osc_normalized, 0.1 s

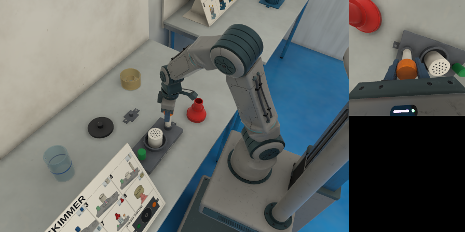R 425 -54 867, 3 0 -100, -27 96 0, 39. Base. Camera 136 618 1739, 23 -60 -77, -90 -42 6

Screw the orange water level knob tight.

[0.000, 0.000, -0.002, 0.000, 0.000, 0.000, -0.08, 0.000, 0.000, 0.000]
